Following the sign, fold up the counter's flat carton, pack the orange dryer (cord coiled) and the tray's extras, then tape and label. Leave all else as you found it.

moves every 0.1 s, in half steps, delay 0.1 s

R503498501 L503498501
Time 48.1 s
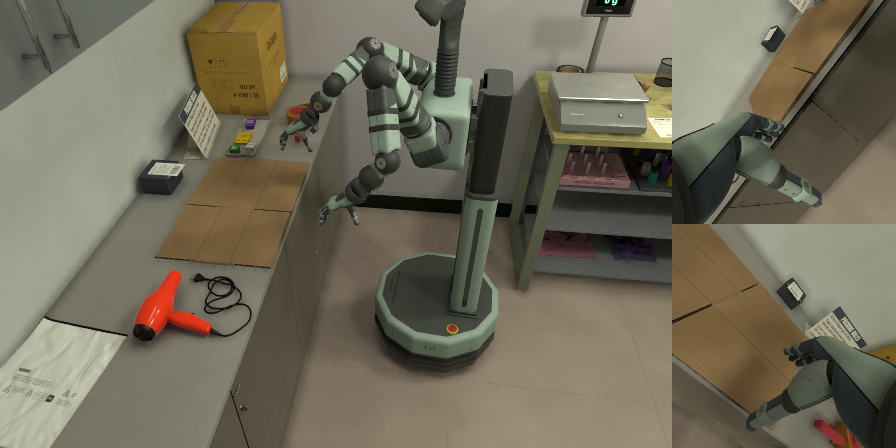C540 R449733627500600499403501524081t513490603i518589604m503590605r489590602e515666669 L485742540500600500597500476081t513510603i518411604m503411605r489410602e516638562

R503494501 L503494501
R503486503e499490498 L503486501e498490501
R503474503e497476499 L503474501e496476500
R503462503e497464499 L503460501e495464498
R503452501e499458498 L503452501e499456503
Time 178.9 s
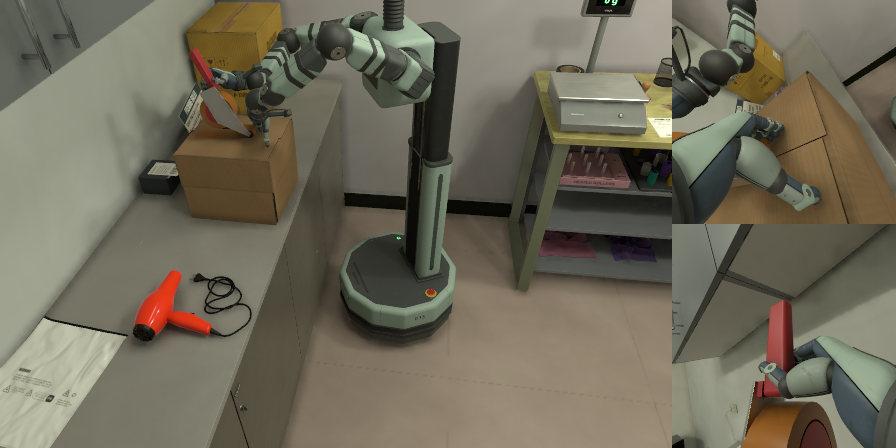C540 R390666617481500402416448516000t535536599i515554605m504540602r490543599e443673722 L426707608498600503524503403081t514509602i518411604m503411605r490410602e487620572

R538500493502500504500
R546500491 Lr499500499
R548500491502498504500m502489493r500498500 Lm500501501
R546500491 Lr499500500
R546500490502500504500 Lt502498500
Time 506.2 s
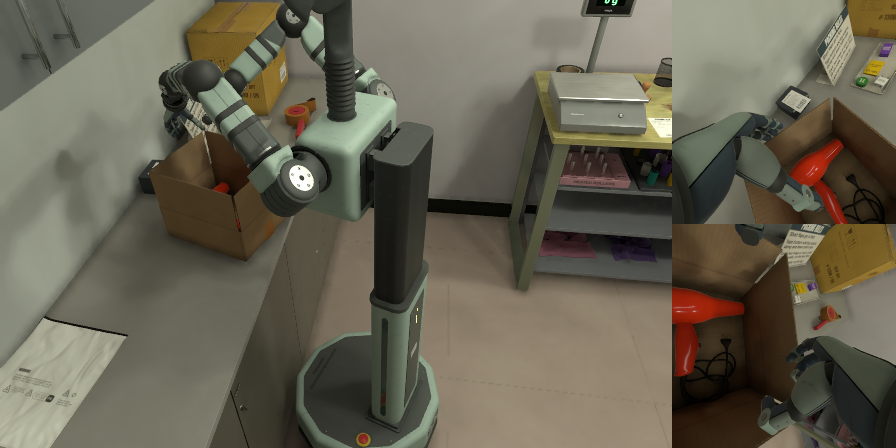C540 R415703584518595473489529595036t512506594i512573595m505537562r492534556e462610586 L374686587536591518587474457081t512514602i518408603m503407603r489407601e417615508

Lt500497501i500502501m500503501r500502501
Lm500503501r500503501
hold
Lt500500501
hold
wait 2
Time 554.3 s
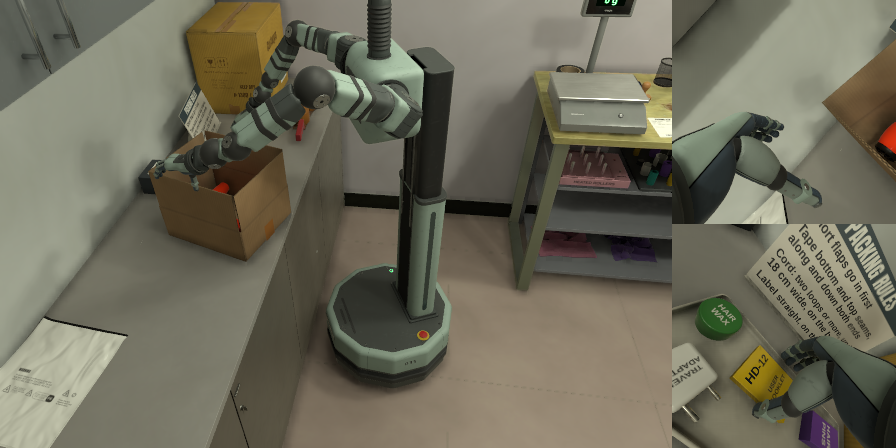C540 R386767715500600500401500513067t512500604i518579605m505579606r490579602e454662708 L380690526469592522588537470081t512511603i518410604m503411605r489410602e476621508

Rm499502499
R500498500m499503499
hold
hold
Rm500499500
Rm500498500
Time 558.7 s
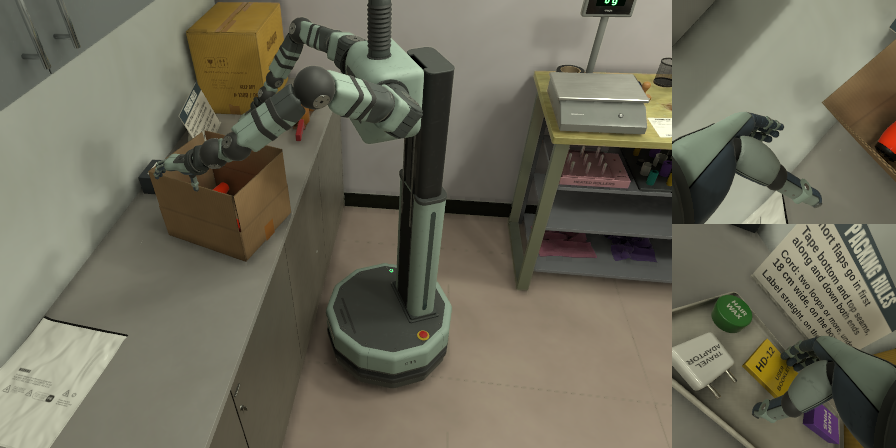C540 R391767714500600500401500513066t512500604i518578605m503578605r490579602e457661710 L379690526469592522588537470081t512511603i518410604m503411605r489410602e476621509

hold
Rm501500500
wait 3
R504498498t500502500i500498500m500498500r500497500
R506498500t500505500i500495500m500495500r500495500
R508498499t500501500i501500500m500499500
R508498499t500505500i500498500m500498500
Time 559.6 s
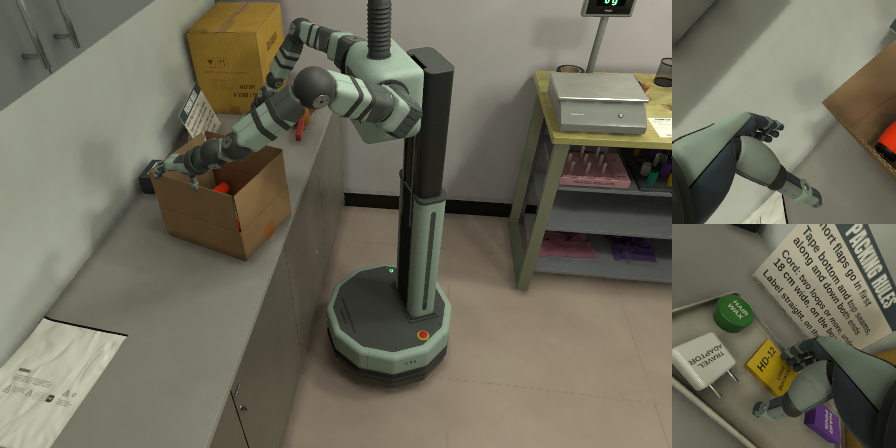C540 R392767714500600500401500513063t512502605i517576605m503578605r490577602e457661710 L379690526469592522588537470081t512511603i518410604m503411605r489410602e476621509

R508498499t501511500i500495500m500496500e505502502
R508498499t501516499i499491500m500494500e503504503
Rt501514499i500491500m500494500e498506501
Rt500493500i500501500m500500501
Ri500504500
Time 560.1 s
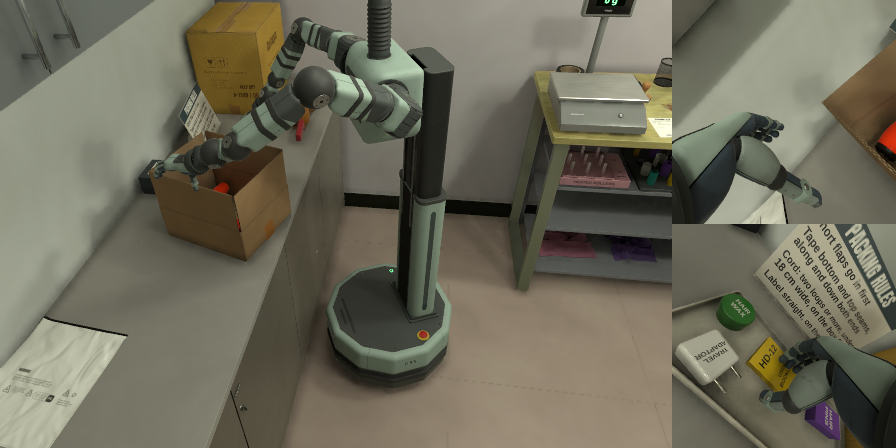C540 R393767714500600500401500513042t513516604i517570605m503572605r490575602e459661711 L380690526469592522588537470081t512511603i518410604m503411605r489410602e476621509

Ri500506499m500502500
Ri500503500m500502500
Rm500502500
Ri500499500
Rm500502500
Ri500499500m500503500
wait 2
R502502499m500502501
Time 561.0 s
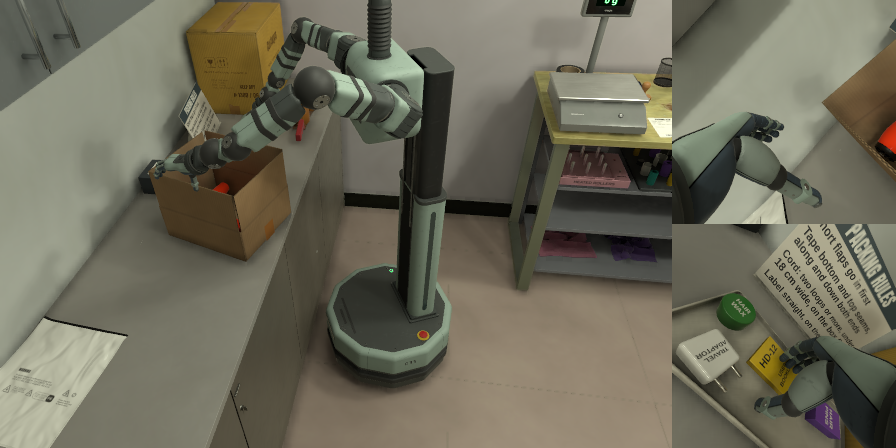C540 R393767714500600500401500513056t513505605i517573605m503574605r490575602e459661711 L380690526469592522588537470081t512511603i518410604m503411605r489410602e476621509

Rm500501501
R504504498
hold
hold
Rm500501501
hold
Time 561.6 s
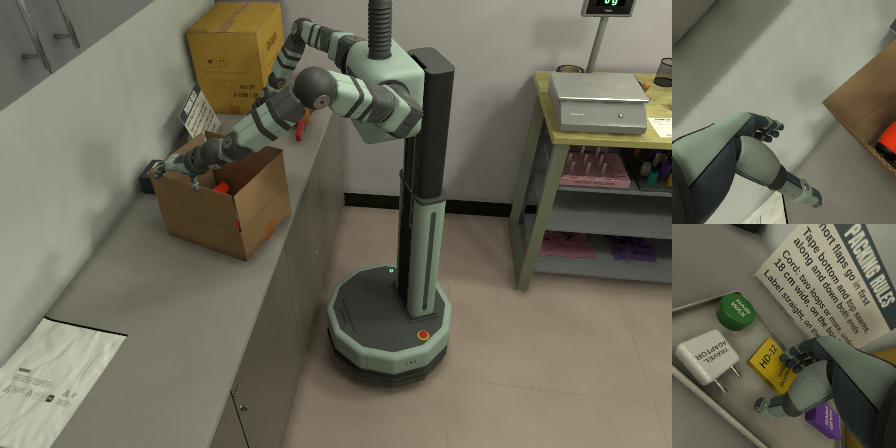C540 R393767714499600500401499513056t513505605i517573605m503574605r490575602e458661711 L380690526469592522588537470081t512511603i518410604m503411605r489410602e476621509

Rm500501501
hold
R508504499i501501500m500501501
R510504498
R514504496
R516504497
R516504497i499500500m501498501
R516504497m501496501
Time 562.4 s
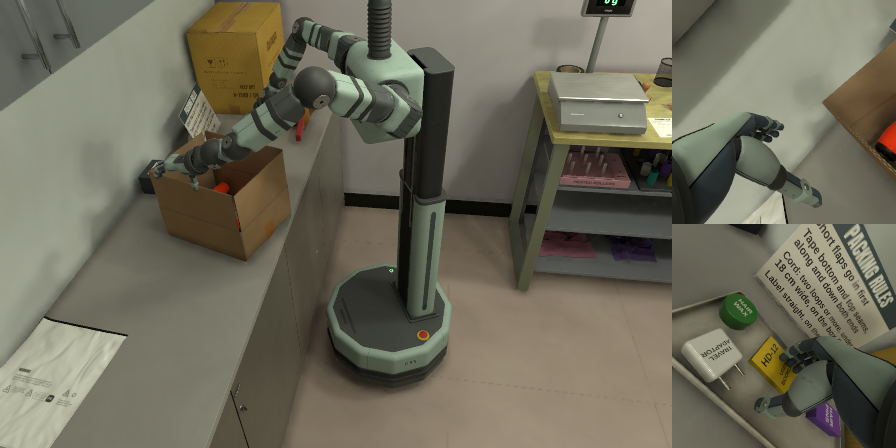C540 R394767714498600500401498513059t513505605i518574605m503578605r490575602e459661712 L380690526469592522588537470081t512511603i518410604m503411605r489410602e476621509

Rm501494501
Rm501493500
Rm501493500
Rm500493500
Rm500494500
hold
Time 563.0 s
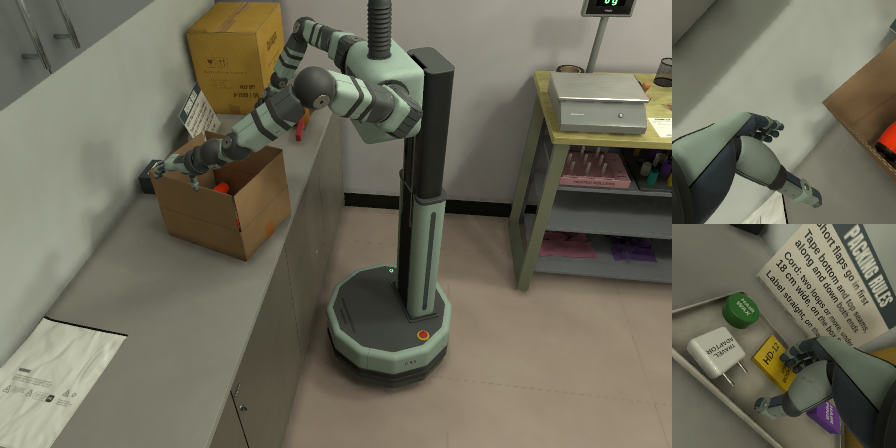C540 R395767713498600500401498513057t513505605i517574605m504574605r490575602e460661712 L380690526469592522588537470081t512511603i518410604m503411605r489410602e476621509

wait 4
Rm500499501
hold
R504498500t500496500i500503500m500504501r500503500
R504494500t500495500i500505500m500506501r500505500
R494490500i500504500m500507500r500504500
R481488501m499507500
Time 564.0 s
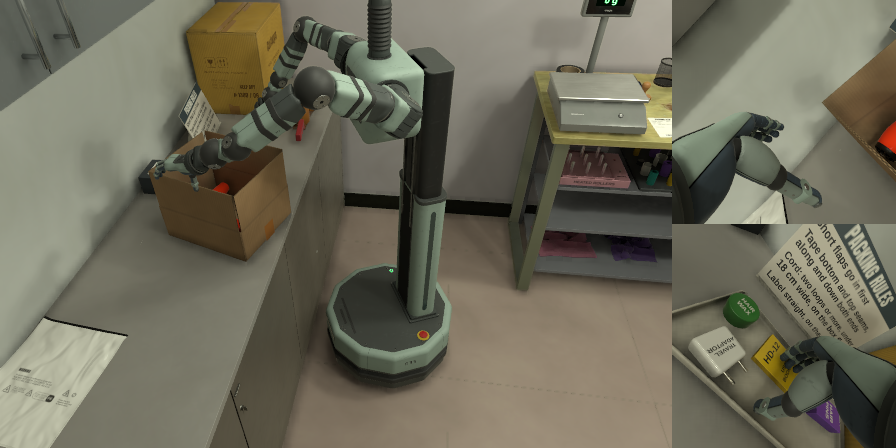C540 R395767714500600500401500513060t513502605i517577605m504574606r490577602e461660713 L380690526469592522588537470081t512511603i518410604m503411605r489410602e476621509

R473490503m500503500
R470496502m500500499
R478500500
R491504499m500499500
hold
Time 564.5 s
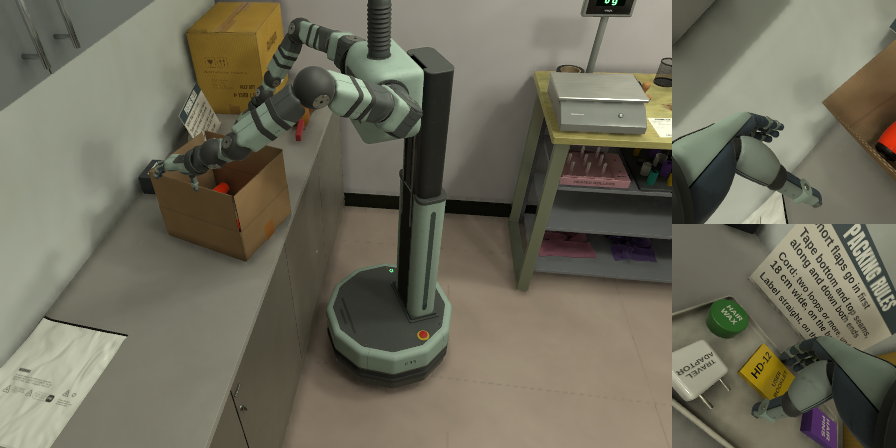C540 R389766714500600500401500513066t513500605i517578605m504579605r490579602e456661709 L379690526469592522588537470081t512511603i518410604m503411605r489410602e476621509

hold
hold
hold
hold
hold
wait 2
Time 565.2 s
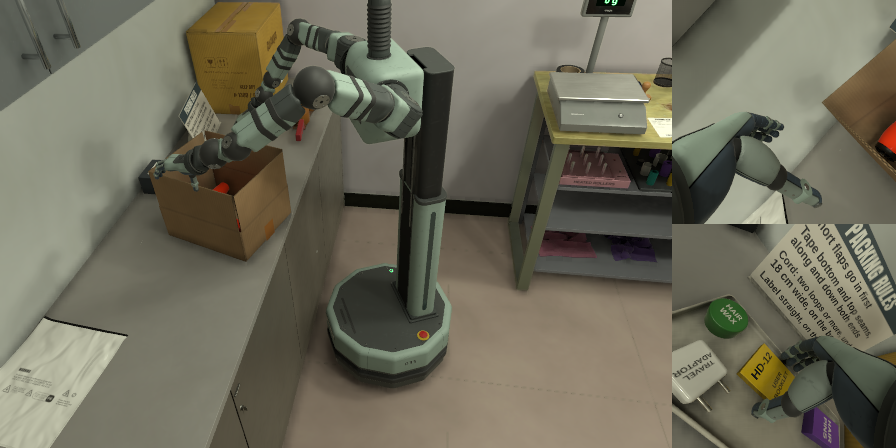C540 R389767714500600500401500513066t513500605i517578605m503579606r490579602e455661709 L380690526469592522588537470081t512511603i518410604m503411605r489410602e476621509

R504498498
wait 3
R502502499
R502508499
R502510499
R501510497
hold
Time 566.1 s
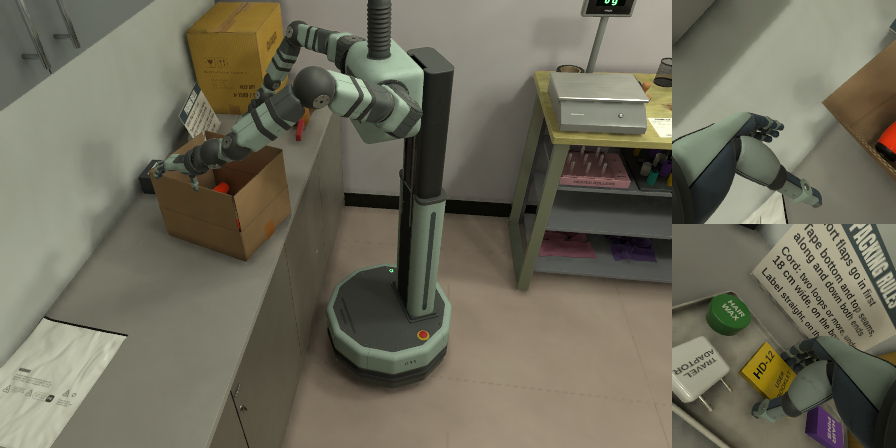C540 R389769714500600500401500513066t513500605i517578605m503579606r490579602e454662708 L379690526469592522588537470081t512511603i518410604m503411605r489410602e476621509

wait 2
Rm500502499
Rt500502500i500498500m500499500r500498500
R500498500t500505500i500495500m500495500r500494500
Rt500508500i500492500m500492500r500491500
R500498500t500510500m500495500r500495500
R500498500t500505500i500495500m500495500r500495500
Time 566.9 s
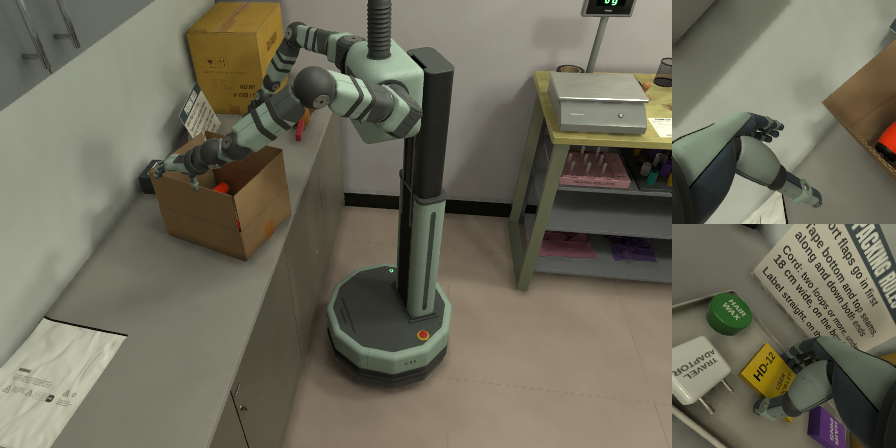C540 R388769714500600500401500513057t513504605i517574605m503573605r490574602e453663707 L379690526469592522588537470081t512511603i518410604m503411605r489410602e476621509

R500496500t499501500i500499500m500499500r500495500
R499496498t500505500i500497500m500498500r500499500
R497496499t500510500i500496500r500499500
hold
Rt499510500i500495500m500497500
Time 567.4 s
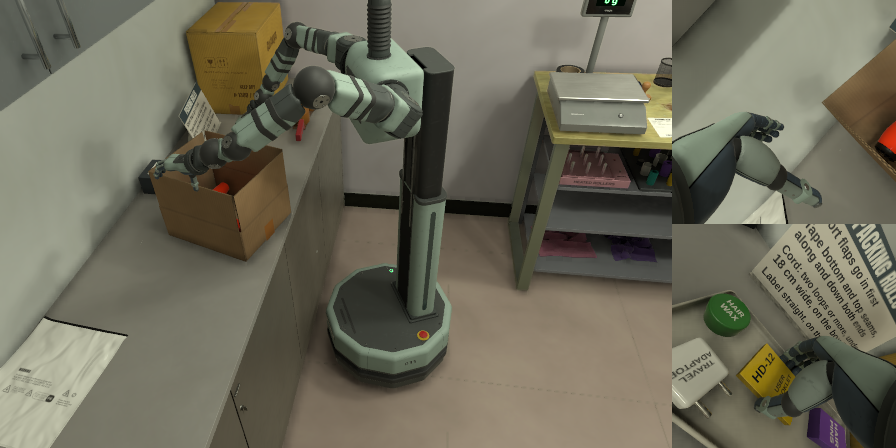C540 R387769714500600500401500513053t513506605i517571605m503571605r489571602e453663707 L380690526469592522588537470081t512511603i518410604m503411605r489410602e476621509

hold
hold
R502498499
hold
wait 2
R502486499
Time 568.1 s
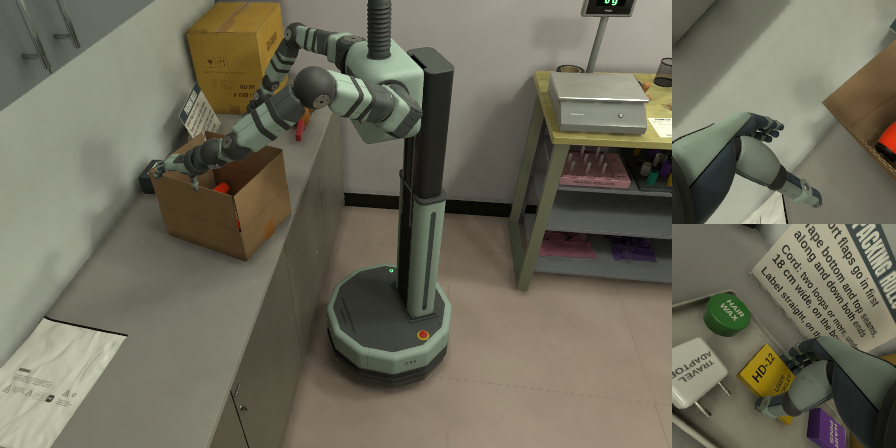C540 R387769715500600500401500513052t513506605i517571605m503571606r489571602e453663707 L380690526469592522588537470081t512511603i518410604m503411605r489410602e476621509

R502470495
R502452480499502498500
R503438462498506496500
R503426440498508496500e527460517
R504422427498510496500
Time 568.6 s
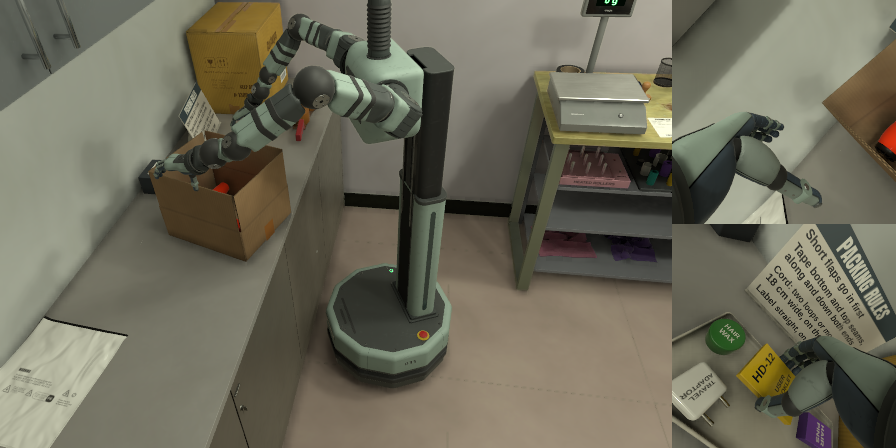C540 R387759710501600499401501516052t513506605i517571605m503571606r489571602e456657710 L380690526469592522588537470081t512511603i518410604m503411605r489410602e476621509

R501420419498510496500
R500422418498510494500
R500422418498508494500
R499424416500508494500
R497426416500506496500
